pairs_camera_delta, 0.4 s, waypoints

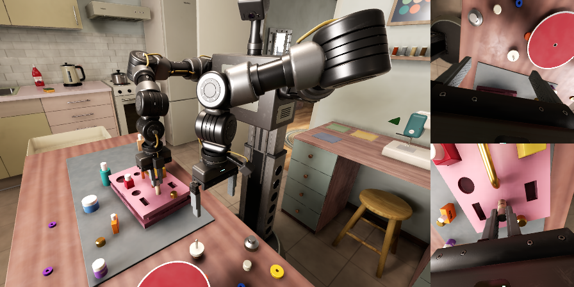R -213 138 753, -2 90 43, 76 -27 59, 15. L 0 151 547, -1 90 43, -75 28 -60, 110. Base. Camera 1413, 2 -90 -43

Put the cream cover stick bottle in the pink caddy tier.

R: position x=+0 y=+1 z=+0 grip=+10 | L: position x=+0 y=+0 z=+0
